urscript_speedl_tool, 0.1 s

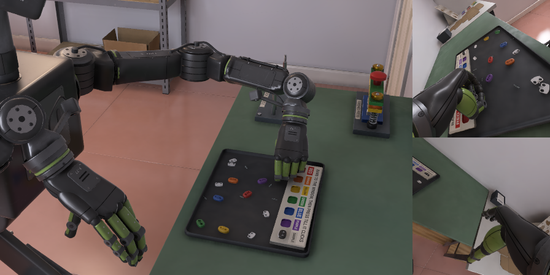R -152 577 657, 0 100 0, 94 0 -33, 96, tips 15 -12 123, 21 106 124, 4 106 125, -13 107 122, -28 104 102. L 176 789 1116, -8 100 -1, 16 2 99, 0, tips 18 -40 107, 19 -53 108, 7 -44 69, -10 -41 61, -21 -40 55. Base. Camera 789, 0 52 86, 100 0 0

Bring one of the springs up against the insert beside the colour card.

speedl(in_tool([0.000, 0.000, 0.000, 0.00, 0.00, 0.00]), a=5) # right
rq_move(0) # right
set_thumb([0.000, 0.000, 0.000]) # right
set_index([0.000, 0.000, 0.000]) # right
set_middle([0.000, 0.000, 0.000]) # right
set_ring([0.000, 0.000, 0.000]) # right
set_little([0.000, 0.000, 0.000]) # right
speedl(in_tool([-0.004, -0.002, -0.009, 0.00, 0.00, 0.00]), a=5) # left
rq_move(255) # left
set_thumb([0.000, 0.000, 0.000]) # left
set_index([0.000, 0.000, 0.000]) # left
set_middle([0.000, 0.000, 0.000]) # left
set_ring([0.000, 0.000, 0.000]) # left
set_little([0.000, 0.000, 0.000]) # left
set_base([0.000, 0.000, 0.00])
